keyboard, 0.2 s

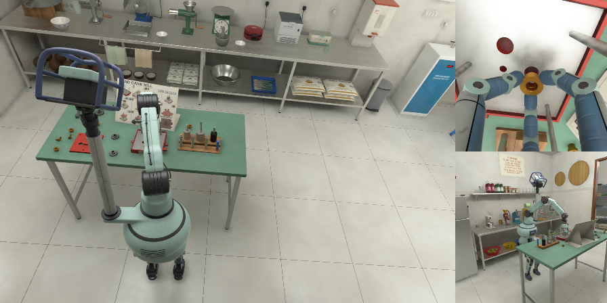R -360 1377 1388, 0 100 0, 37 0 93, 24, tips 0 -19 147, 18 10 146, -18 9 146. Base. Camera 1437, 8 73 68, 99 -11 0

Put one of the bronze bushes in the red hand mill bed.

> f2 x16
